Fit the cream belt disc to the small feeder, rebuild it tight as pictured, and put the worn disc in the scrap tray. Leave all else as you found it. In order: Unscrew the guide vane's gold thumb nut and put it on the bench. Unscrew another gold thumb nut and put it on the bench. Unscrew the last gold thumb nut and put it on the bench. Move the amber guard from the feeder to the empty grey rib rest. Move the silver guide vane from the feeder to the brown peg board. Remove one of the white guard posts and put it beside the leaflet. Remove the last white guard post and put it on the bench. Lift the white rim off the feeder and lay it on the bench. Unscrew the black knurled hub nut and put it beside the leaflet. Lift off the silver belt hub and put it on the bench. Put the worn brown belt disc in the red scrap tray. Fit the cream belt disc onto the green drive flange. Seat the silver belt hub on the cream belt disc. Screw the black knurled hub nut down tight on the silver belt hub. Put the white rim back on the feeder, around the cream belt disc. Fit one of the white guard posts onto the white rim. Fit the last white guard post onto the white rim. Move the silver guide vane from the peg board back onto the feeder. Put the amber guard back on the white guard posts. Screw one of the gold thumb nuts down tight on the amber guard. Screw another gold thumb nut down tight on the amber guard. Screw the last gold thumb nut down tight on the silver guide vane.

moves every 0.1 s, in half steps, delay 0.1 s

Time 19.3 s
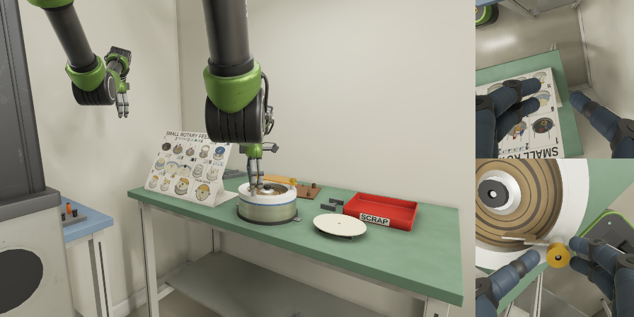C511 R511564482501600495517495402030t500476645i512523647m488523646e497502382 L373509566500600500445500584030t500524645i512477646m488477646e392486471

R499498496t500503500i500496500m500497500
R499500496500498500500t500504500i500495500m500496500
R499500496500496500500i500495500
R499500496500494500500t500504501i500495500m500496501
Rt500504501i500495500m500496501
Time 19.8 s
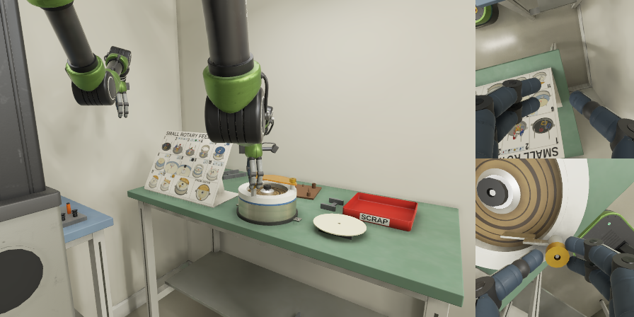C511 R511564481501600495519495402023t500480645i512519647m488519646e497502382 L373509566500600500445500584030t500524645i512477646m488477646e392486471

R501498496500492500500t500504500i500500499m500496500
R501498498500474500500t500506500i500501500m500494500
R499498498500450500500t500501500m500494500
R499498496500414500500t500503499i500498500m500498499
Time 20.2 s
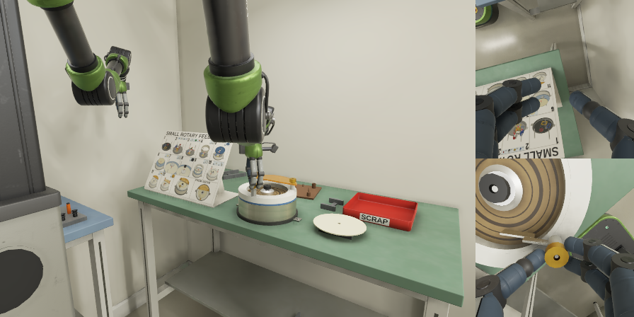C511 R511564481502600495528495404017t500483646i512519647m488516647e497502382 L373509566500600500445500584030t500524645i512477646m488477646e392486471

R499498496500386500500t500506497i500494498m500495497
R501498496499366502500t500511495i500491497m500493496
R499498496501360502500t500512495
R501496496501358502500
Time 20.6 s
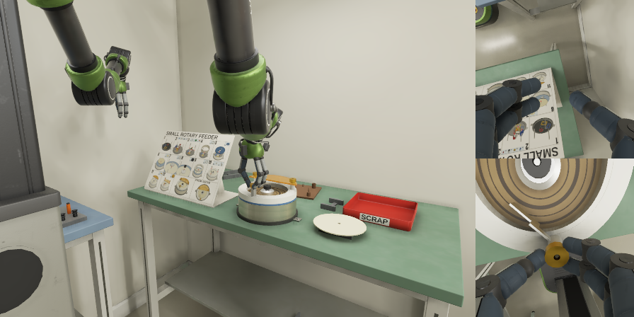C511 R511564481505600496579494440014t500484645i512517646m488514646e500499387 L373509566500600500445500584030t500524645i512477646m488477646e392486471

R501496496501356502500t500510496m500493498
R501494496499356502500
R501494496498356501500
R501494496498356501500
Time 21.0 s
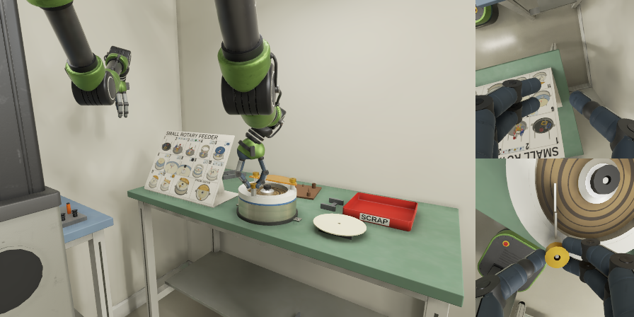C511 R511564480506600502598494517014t500484645i512516646m488514646e503490399 L373509566500600500445500584030t500524645i512477646m488477646e392486471

R501494496498356501500
R501494496498356501500
R501494496498356499500
R501494496500356500500
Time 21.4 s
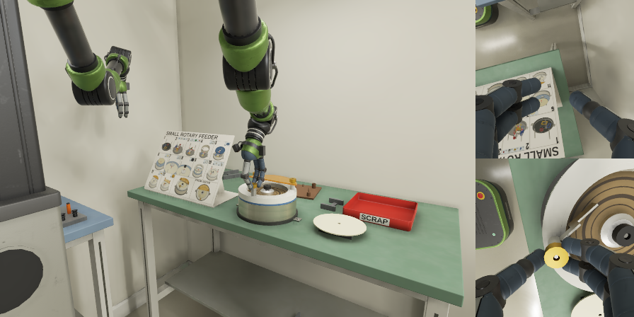C511 R511564480503600504554495584014t500483645i512516646m488513646e503477412 L374509566500600500445500584030t500524645i512477646m488477646e392486471

R501494496500356500500
R501494496500356500500
R501494496499356498500
R501496498501356498500
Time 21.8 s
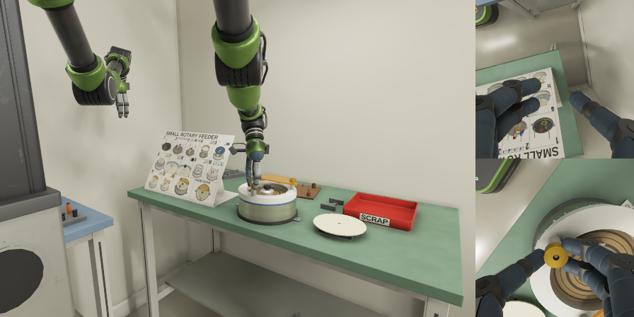C511 R512564481497600505475494597014t500483645i512515646m488513646e499475415 L374509566500600500445500584030t500524645i512477646m488477646e392486471

R501496498501356496500
R501496498501356496500
R501496498501356496500
R499496498501356498500
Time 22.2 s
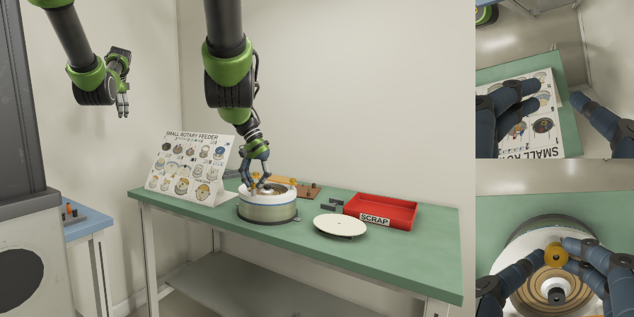C511 R512564481494600502412494547014t500483645i512516646m488513646e493487405 L373509566500600500445500584030t500524645i512477646m488477646e392486471

R499496498502356499500
R499496498502356499500
R499496498502356499500
R499496498502356499500
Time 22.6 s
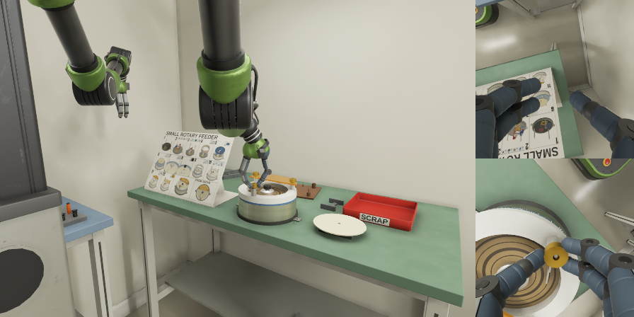C511 R512564481494600497406493467014t500483645i512516646m488513646e492497392 L373509566500600500445500584030t500524645i512477646m488477646e392486471

R499496498504364499500
R501496498504402499500
hold
hold
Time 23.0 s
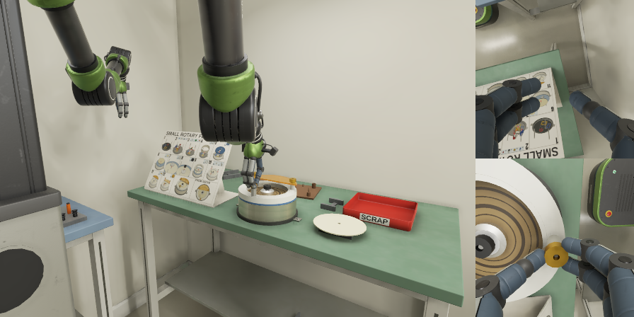C511 R511564481497600495449494414014t500483645i512516646m488513646e493502383 L373509566500600500445500584030t500524645i512477646m488477646e392486471

hold
hold
R501496496502500501500
hold
hold
